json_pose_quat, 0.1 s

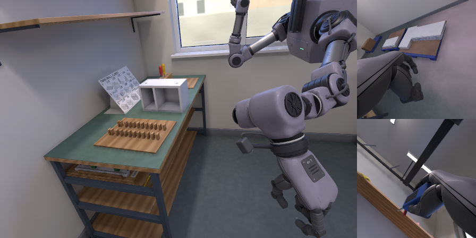R 488 -268 1567, 98 -7 17, -15 23 96, 36, tips 15 22 124, 23 72 126, 5 73 125, -13 73 122, -33 69 109. L 385 795 1037, 8 -11 -99, 55 -82 14, 14, tips 15 -26 108, 23 -66 109, 5 -44 74, -11 -40 66, -27 -37 59. Base. Camera 546 1068 1417, 14 -87 -47, -99 -10 -11
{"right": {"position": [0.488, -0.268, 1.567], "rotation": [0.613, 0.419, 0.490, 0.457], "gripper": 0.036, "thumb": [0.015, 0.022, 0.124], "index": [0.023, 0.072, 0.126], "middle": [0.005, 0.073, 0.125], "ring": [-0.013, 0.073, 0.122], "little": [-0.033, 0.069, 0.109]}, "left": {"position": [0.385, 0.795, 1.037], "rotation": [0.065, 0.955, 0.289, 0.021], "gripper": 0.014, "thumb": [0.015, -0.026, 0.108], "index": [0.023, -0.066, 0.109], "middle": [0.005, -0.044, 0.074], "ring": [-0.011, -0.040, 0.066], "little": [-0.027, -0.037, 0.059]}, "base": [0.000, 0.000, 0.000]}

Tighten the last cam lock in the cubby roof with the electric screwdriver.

{"right": {"position": [0.492, -0.267, 1.561], "rotation": [0.605, 0.429, 0.496, 0.452], "gripper": 0.021, "thumb": [0.018, 0.061, 0.109], "index": [0.022, 0.050, 0.119], "middle": [0.005, 0.064, 0.122], "ring": [-0.013, 0.066, 0.120], "little": [-0.033, 0.070, 0.109]}, "left": {"gripper": 0.013, "thumb": [0.016, -0.026, 0.108], "ring": [-0.012, -0.040, 0.065], "little": [-0.027, -0.038, 0.058]}}
